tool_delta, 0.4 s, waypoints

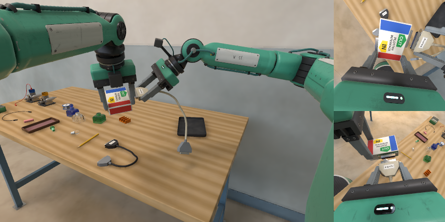R -83 180 621, -78 63 -5, -32 -31 90, 55. L -144 187 541, -1 96 29, 95 -8 32, 69. Camera 457, 0 37 93, 100 1 0

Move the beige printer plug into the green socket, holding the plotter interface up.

R507502508502498501490 L500500499500500500490
